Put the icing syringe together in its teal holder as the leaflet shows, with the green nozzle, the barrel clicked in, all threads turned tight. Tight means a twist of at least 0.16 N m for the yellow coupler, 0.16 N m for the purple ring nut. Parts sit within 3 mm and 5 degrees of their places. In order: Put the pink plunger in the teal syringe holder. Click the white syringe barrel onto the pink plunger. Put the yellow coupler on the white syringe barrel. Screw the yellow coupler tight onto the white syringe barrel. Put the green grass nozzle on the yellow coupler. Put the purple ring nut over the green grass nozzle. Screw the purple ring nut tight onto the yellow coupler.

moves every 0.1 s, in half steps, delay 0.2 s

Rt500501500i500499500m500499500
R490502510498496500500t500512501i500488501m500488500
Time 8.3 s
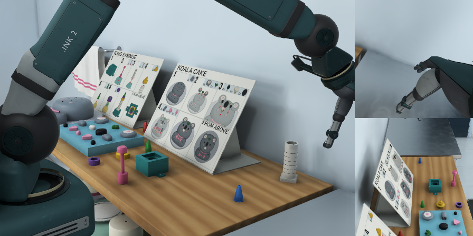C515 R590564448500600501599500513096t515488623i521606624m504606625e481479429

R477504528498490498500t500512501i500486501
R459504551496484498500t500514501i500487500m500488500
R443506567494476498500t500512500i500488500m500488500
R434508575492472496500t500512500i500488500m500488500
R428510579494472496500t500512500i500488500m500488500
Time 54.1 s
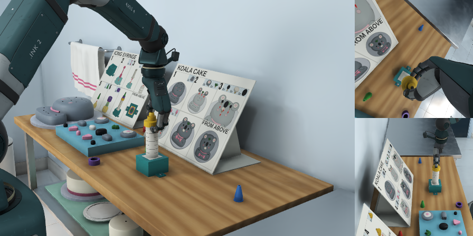C515 R485580540477580556531560426038t515519624i522573625m504573625e447488458

R488502500498564500500
R496502502498524500500
hold
hold
R502502500500494500500t501508499i499496500
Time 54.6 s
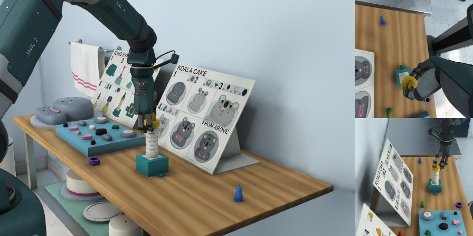C515 R484580540513580559483560422038t516519624i522573625m504572625e443487458

R504502500500484500500t500503500i500499500m500499500
R508500502500448500500t500499500i500501500m500501500
R514500504500410500500t500497500i500503500m500504500
R518502506500392500500t500496500i500504500m500505500
R518500510500390500500
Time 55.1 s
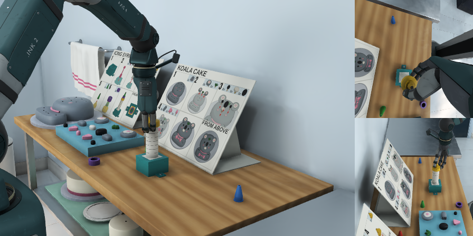C515 R484580540497580560504560420041t516518624i521575625m504573625e444487457

R514500512500390500500t500498500i500502500m500503500
R510498512502390500500t499499500i500502500
R506500514502390500500m500502500
R504500516500388500500
R502500518500388500500
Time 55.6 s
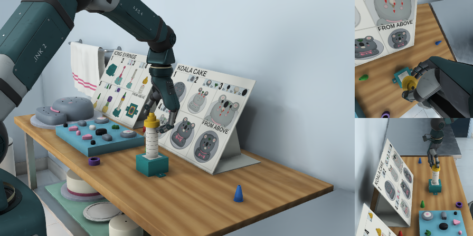C515 R486580541446580527571560463049t516514624i521578625m504578625e450492460

R498500516502390500500
R492498514502390500500
R490498514500390500500
R488500512500390500500
R486502508500390500500
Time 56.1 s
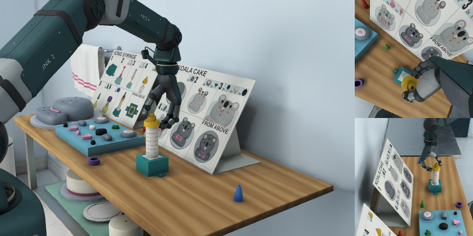C515 R486580543446580473571560536050t515514624i521579625m504579625e453501468

R484500504500390500500
R482500502500390500500
R482500498500390500500
R484498494500390500500
R486498492500390500500
